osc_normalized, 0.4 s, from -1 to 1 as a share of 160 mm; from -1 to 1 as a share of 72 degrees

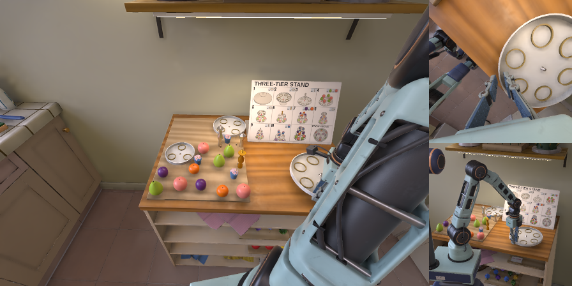R 289 -290 66, 4 -3 -100, 80 -60 4, 20. Base. Camera 2 122 619, 73 -11 -67, -15 -99 0

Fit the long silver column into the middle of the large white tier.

[0.007, 0.005, 0.164, 0.000, 0.000, 0.000, 0.71, 0.000, 0.000, 0.000]
